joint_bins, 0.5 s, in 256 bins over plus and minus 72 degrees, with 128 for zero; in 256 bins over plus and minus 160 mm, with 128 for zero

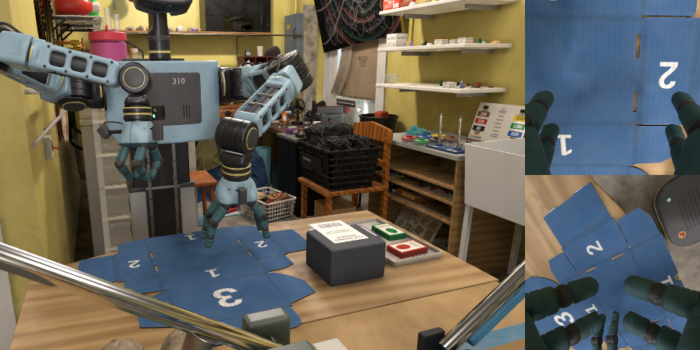R joints 119 38 -113 121 -82 75 107, 414 -111 1041, 15 -4 -99, -86 48 -15, 19, tips 19 -18 108, 19 17 110, -19 17 110, -19 -17 110. L joints 101 13 -122 71 -62 73 139, 509 71 935, -16 1 -99, 0 100 1, 112, tips 19 64 131, 19 -64 131, -19 -64 131, -19 64 131. Torso joints 740. Base. Camera 1384 -198 1290, -91 34 -24, 36 93 -1

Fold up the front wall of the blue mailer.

121 126 120 140 105 117 111 86 128 114 135 128 147 137 128 147 137 128 109 137 128 128 128 128 128 128 128 255 128 128 128 128 128 128 128 128 128 128 128 128 128 128 128 128
